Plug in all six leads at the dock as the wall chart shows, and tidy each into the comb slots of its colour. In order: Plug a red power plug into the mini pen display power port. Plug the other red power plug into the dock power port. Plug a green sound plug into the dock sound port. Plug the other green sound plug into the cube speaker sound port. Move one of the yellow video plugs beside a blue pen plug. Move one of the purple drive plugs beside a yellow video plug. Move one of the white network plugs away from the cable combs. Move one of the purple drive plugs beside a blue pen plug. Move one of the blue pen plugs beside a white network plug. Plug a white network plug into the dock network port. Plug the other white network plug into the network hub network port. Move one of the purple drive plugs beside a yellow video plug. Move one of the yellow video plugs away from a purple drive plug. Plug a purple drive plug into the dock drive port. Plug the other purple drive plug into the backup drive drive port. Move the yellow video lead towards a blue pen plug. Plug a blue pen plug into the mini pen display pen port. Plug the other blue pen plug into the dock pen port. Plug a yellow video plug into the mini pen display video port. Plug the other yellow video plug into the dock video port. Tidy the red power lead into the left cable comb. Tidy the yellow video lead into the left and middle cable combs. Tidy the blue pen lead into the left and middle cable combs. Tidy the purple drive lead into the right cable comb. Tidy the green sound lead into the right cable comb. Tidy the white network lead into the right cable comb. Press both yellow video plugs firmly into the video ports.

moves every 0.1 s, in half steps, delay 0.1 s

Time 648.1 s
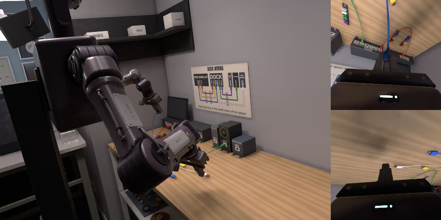C513 R517621454529590533425500566000e478554353 L475584599529588537421500562017e383535558

L429510556500464500500
L429512556500464500500
L429512556500464500500
L428514554500464500500
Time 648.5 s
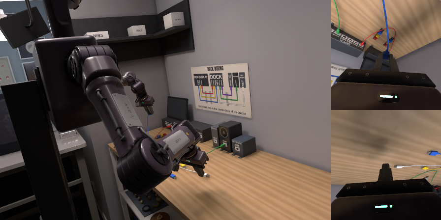C513 R517621454529590533425500566000e478554353 L459587612518588544407500537017e376532558

L428516552500464502500
L425524544500464502500
L420532535502464500500
L415540527502464500500
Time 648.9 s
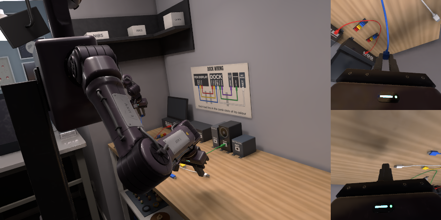C513 R517621454529590533425500566000e478554353 L443591624504589546401500510017e373530558

L414544521500464500500
L414546519500464500500
L414548519502464500500
L418554521502468500500
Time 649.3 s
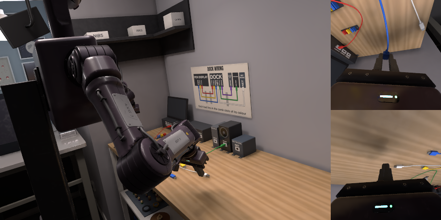C513 R517621454529590533425500566000e478554353 L424601630491588546402500482017e367530556

L426562522500474500500e501508496
L436574522500482500500
L447580523502488500500
R500500498 L454582520500492502500
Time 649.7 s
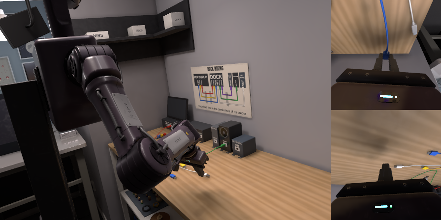C513 R517621454529590533425500566000e478554353 L408616636482588543407500462017e367532555

L466576517500496500500
L479562511
L490546503502500500500
L498532498
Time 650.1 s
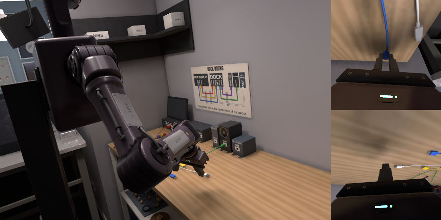C513 R517621454529590533425500566000e478554353 L400633641480588542409500458017e373539553

L501518496
L500508498
hold
hold
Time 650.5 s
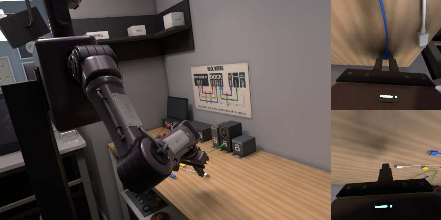C513 R517621454529590533425500566000e478554353 L399639641480588543409500458017e376541553

L499496496
hold
L499496496500500500511
hold
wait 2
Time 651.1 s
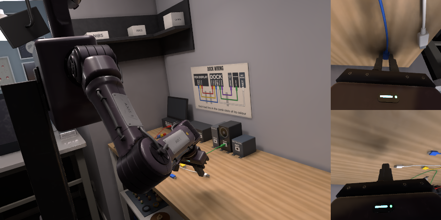C513 R517621454529590533425500566000e478554353 L399639641480588543409500458022e376541552

hold
hold
R499498496500500500534 L500492498
L500482498
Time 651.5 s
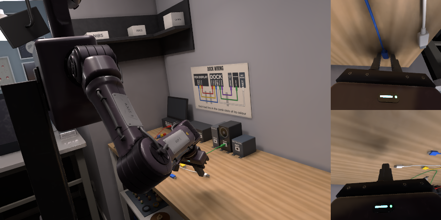C513 R517621454529590533425500566000e478554353 L399639641480588543409500458028e376541552

R500500498 L498468496
R500500500500502500500 L499454494
R498500502502508500500 L497454492500498500506
R501502506502516500500 L494464489500494500500
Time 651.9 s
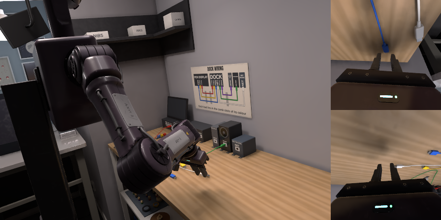C513 R517621455529590532426500567030e478554354 L399631641480588543409500458028e372539553

R502504512500526500500 L496478484500492500500
R504504518500532498500 L494490483502490502500
R503502522502536498500 L493496481502490502500
R505502522502538498500 L493498479500490500500
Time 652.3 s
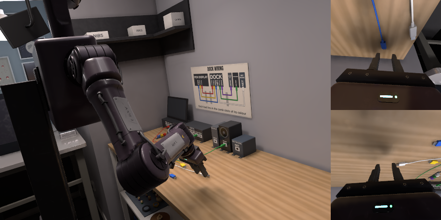C513 R518622458536590526441500581034e476558358 L398628638477588542412500452034e369537553

R503504520502536498500 L493496481500488500500e500498502
R503504520502536498500 L493498479502488502500
R505504520502536498500 L495498478502490502500
R505504520502536498500 L493498479500488500500
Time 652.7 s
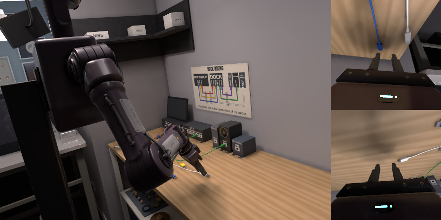C513 R518623464543589515467500594034e479562365 L397628634473587541417500445034e367537553

R503504520500538498500 L493498481500488500500
R503504520500536498500 L491498479502490502500
R503502520500536498500 L493498479502490500500
R503502520500536498500 L493496479500488500500
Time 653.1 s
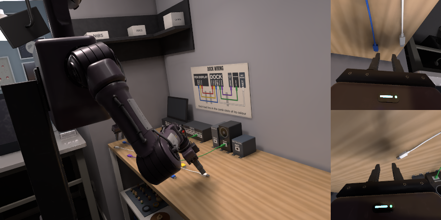C513 R519625468547588502495500600034e483564376 L396628630469587539422500438034e366538552

R503504520502536498500 L493498479500488502500
R503504520502536498500 L493498479502490502500
R503504520500536498500 L493498479502490500500
R503504520500538498500 L491498479500488500500
